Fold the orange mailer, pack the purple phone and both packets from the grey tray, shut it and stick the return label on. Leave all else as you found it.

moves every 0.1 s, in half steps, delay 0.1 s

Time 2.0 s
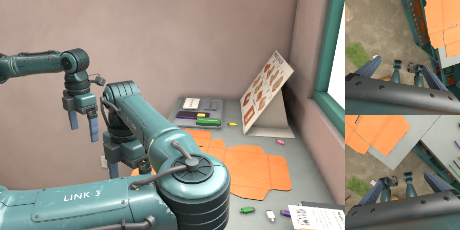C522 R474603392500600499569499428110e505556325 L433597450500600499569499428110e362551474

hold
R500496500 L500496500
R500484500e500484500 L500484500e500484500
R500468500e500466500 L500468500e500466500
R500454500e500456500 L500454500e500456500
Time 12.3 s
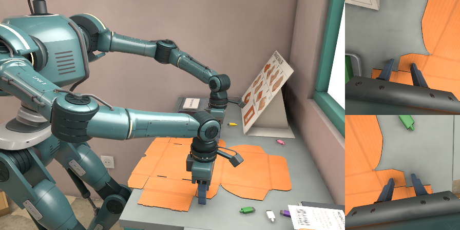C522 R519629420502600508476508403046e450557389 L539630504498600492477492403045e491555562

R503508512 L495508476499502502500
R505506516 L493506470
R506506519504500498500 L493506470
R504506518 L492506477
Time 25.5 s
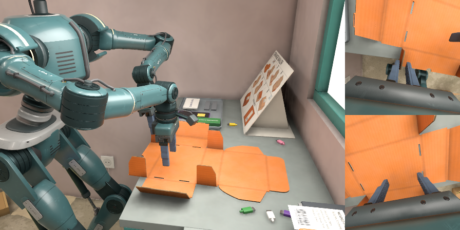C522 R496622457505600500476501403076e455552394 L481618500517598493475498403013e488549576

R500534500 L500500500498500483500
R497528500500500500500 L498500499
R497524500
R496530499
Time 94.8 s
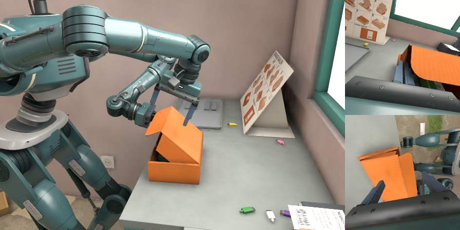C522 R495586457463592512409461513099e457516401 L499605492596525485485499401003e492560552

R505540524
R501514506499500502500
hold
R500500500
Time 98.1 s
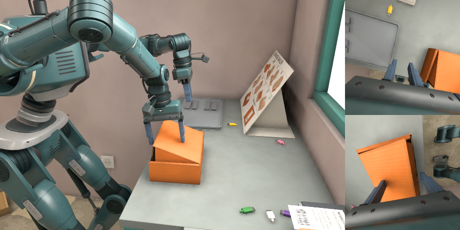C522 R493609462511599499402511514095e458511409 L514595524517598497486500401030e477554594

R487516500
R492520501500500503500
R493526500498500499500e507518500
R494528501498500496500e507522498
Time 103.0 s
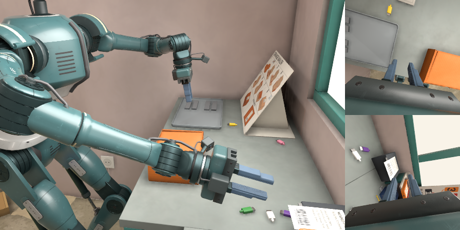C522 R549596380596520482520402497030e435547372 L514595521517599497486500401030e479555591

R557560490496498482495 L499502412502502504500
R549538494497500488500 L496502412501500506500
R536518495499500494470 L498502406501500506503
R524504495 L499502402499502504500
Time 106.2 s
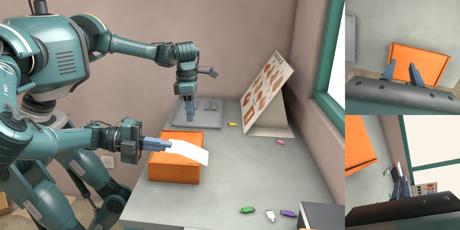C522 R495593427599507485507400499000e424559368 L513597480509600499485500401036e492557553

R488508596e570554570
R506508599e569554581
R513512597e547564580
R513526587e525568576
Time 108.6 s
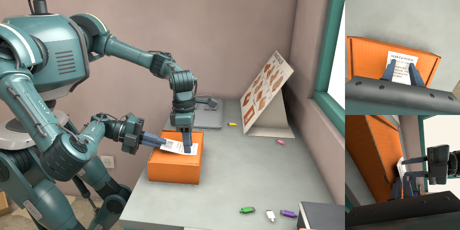C522 R492610462596524486524403497010e439583395 L510614458509600498484499401036e489563533

R489494502
R483494502
R475494504 L500514500
R473496502 L499502502
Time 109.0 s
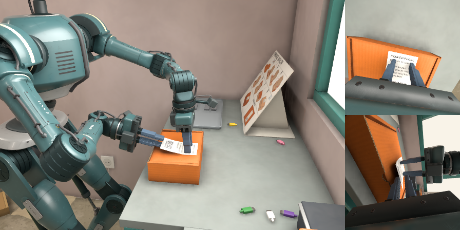C522 R490608462596524486524403497013e439583395 L510614458509600498484499401036e489563533

R478494496500500500505 L493488502
R481484458498500496500 L464484505
R484478418499500492510 L438488509
R492476397498500489500 L454506508
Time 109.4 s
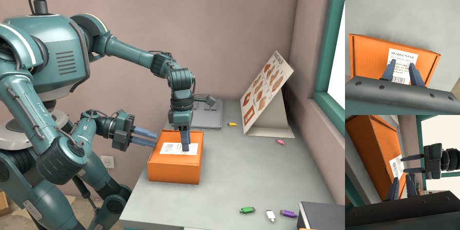C522 R484606459596523486523403498018e436583392 L507612459509600498485500401036e490563534

R503478395498500489512 L485518504
R512480397499500492500e436432422 L499524502
R515480396499500492513e434426431 L500520500
R516482395499500492500 L500518500
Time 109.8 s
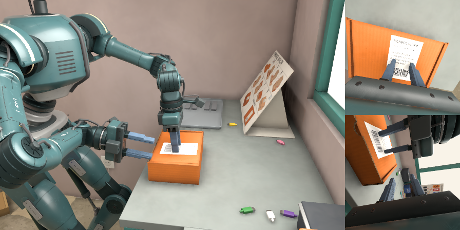C522 R484601436598516486516401498039e423570372 L501614460509600498485500401036e489566536

R516484402499500492500 L500516500
R510490440 L500502500
L493488502e504488501
L464484505
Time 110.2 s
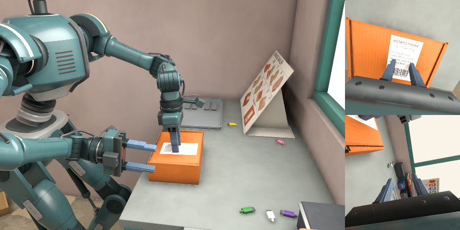C522 R487598417598510486510401499050e408558363 L501614460509600498485500401036e489566536

L438490509
L452506507
L485518504
L500522500
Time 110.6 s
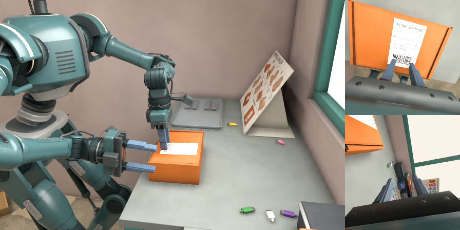C522 R487597417598510486510401499050e408558363 L491612461509600498485500401036e489566537

L500520500
L500518500
hold
hold
hold
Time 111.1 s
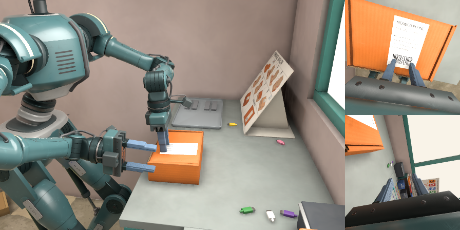C522 R487597417598510486510401499050e408558363 L491614461509600498485499401036e488567537

L500518500
R504502498
hold
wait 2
L501480506
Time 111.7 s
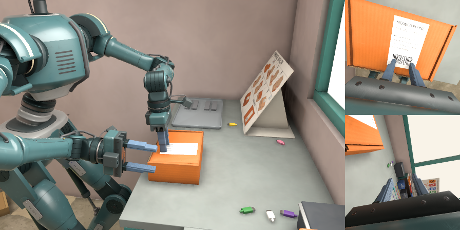C522 R487598417598510486510401499050e408558363 L491614461509600498485499401036e488568537

L502444514502500501505
L508430539e520454533
L513446567501500498505e522446564
L516462582e512464581
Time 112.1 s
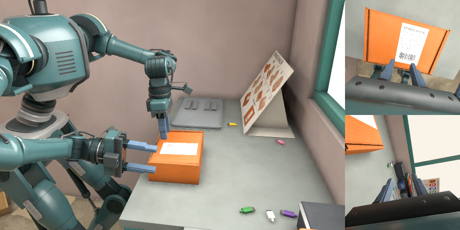C522 R488598417598510486510401499050e408558363 L492604468509600499485500401045e491562541

L517470588500500500505e501480586
L516472589e496474592
L516474589502500501504e493460590
L517474588e486466589
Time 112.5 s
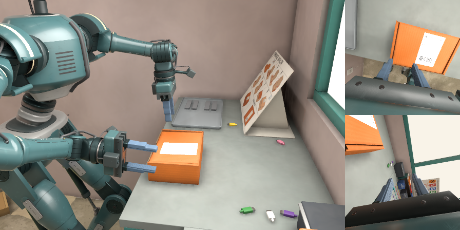C522 R488598417598510486510401499050e408558363 L496597487509600498485500401055e492555560

L517472588502500501505e478474586
L517472588e472482581
L516476582e468486576
L507488550
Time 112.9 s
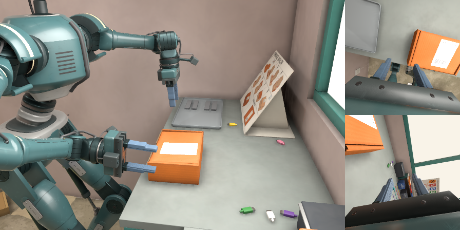C522 R488598417598510486510401499050e408558363 L500591506509600499485500401060e487549579

L502496517
hold
hold
hold
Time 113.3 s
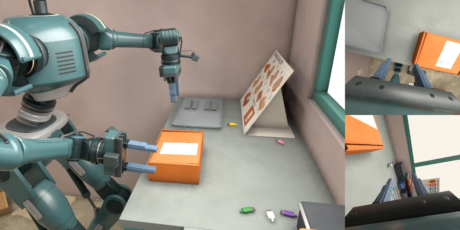C522 R488598417598510486510401499050e408558363 L501590510509600499484501401060e484548584

hold
hold
hold
hold
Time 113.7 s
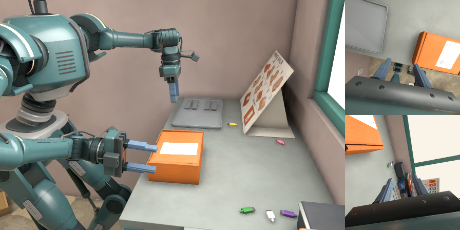C522 R488598417598510486510401499050e408558363 L501590511509600499485501401060e485548584

hold
hold
hold
hold
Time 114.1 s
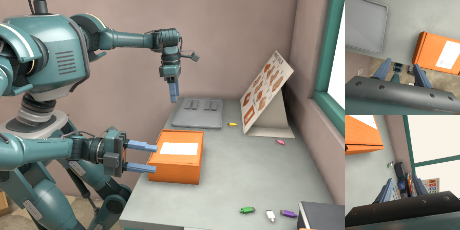C522 R488598417598510486510401499050e408558363 L501590511509600499485501401060e485548584

done
